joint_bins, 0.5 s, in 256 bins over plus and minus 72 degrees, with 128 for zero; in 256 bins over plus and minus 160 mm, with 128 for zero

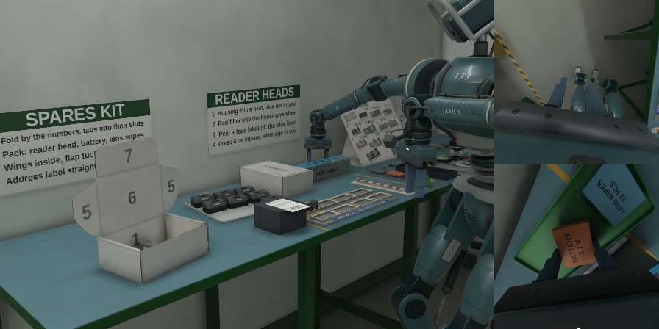R joints 33 86 -67 47 -68 63 -125, 262 -738 832, 1 1 -100, -99 16 -1, 57. L joints 88 63 -90 131 88 -89 69, 340 222 981, 0 0 -100, 0 -100 0, 36. Torso joints 425. Base. Camera 1000 1392 1346, -19 -96 -22, -98 20 -2

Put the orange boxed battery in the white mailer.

134 146 138 158 117 140 145 127 128 128 128 128 128 128 128 84 128 128 128 128
